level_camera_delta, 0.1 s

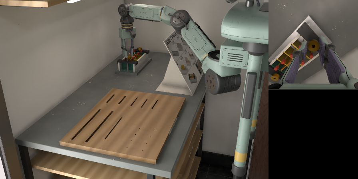R -52 569 1725, 0 100 0, -90 0 -44, 28. Base. Camera 690, -1 42 91, 100 3 0

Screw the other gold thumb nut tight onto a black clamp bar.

R494505501500499500472 B500500500
